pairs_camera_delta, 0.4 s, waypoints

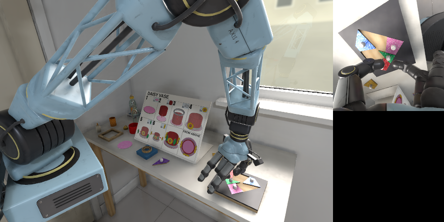R 251 250 708, 1 90 43, -91 19 -36, 18, tips 0 -22 158, 30 119 162, 0 19 160, -30 119 162. Camera 1326, -6 -92 -38

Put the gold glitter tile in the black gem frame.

position x=+1 y=-73 z=+138 rotation rx=-2.1 ry=-15.2 rz=-7.8 grip=+1 thumb thumb_x=+0 thumb_y=+0 thumb_z=+0 index index_x=+0 index_y=+5 index_z=-5 middle middle_x=+0 middle_y=-1 middle_z=+0 ring ring_x=+0 ring_y=+6 ring_z=-5
